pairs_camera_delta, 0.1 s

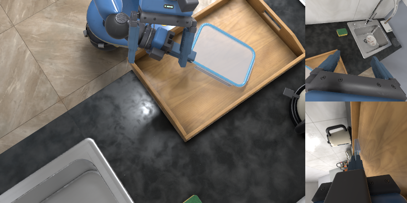R 110 -131 905, 92 36 18, -26 19 95, 3. L 10 -89 627, -14 86 49, -98 -5 -19, 94. Camera 919, -2 -28 -96

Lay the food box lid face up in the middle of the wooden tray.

R: position x=-1 y=-1 z=+1 rotation rx=+1.0 ry=-1.7 rz=+0.5 grip=+40 | L: position x=+0 y=+0 z=+0
